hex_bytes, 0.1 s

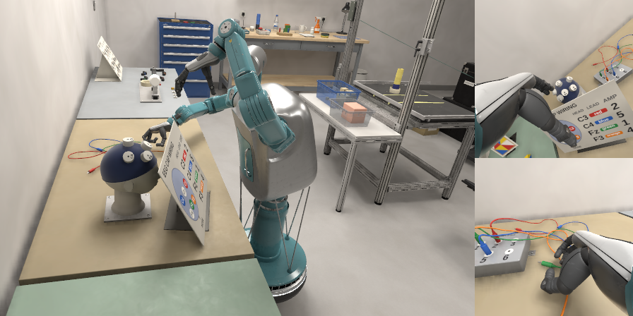R -339 751 1564, -13 72 -68, -98 -1 19, 17, tips 17 25 106, 17 69 107, 6 44 74. L -109 357 1191, 0 100 0, 96 0 28, 96, tips 15 12 123, 21 -106 124, 4 -106 125. Base. Camera 793, 4 45 89, 100 -8 0

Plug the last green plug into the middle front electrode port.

83D876861800800800D47800800800800800800800800800800800800800800800000800800800800800800800800800800800800
